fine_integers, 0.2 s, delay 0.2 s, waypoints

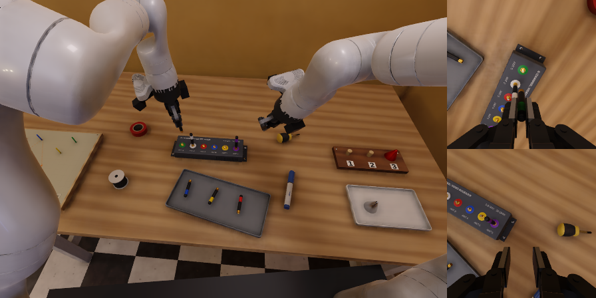R 500 -170 193, 43 17 -89, 35 -94 -1, 27. L 564 106 165, 4 -7 -100, 96 29 2, 9. Camera 50 -4 670, 61 -4 -79, -7 -100 0
49999,-16983,19259,-29180,-5282,-7126,2677,56440,10573,16519,18211,24617,-514,852

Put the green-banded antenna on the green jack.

50020,-16970,19289,-29203,-5229,-7170,2677,56940,10841,12366,12600,28654,-142,536
